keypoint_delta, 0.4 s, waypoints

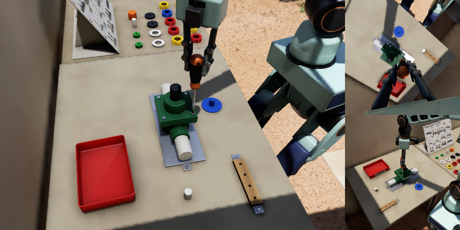R 63 445 575, 0 100 0, 90 0 -43, 32. Base. Camera 717, 0 74 67, 100 -1 0

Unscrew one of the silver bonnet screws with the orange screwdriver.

R499504501507500458492500541 B500500500
